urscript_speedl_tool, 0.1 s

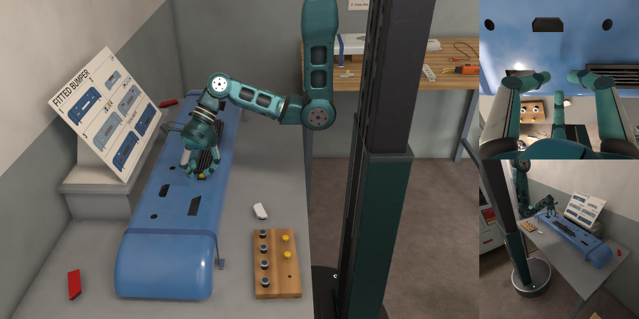R -158 673 951, -17 99 -1, 57 10 82, 34, tips 0 -25 152, 21 12 152, -22 13 153. Base. Camera 845, -3 56 83, 100 6 0

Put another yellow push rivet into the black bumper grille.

speedl(in_tool([-0.233, -0.141, -0.008, 0.23, -0.07, -0.60]), a=5)
rq_move(195)
set_thumb([0.000, 0.000, 0.000])
set_index([0.000, 0.000, 0.000])
set_middle([0.000, 0.000, 0.000])
set_base([0.000, 0.000, 0.00])
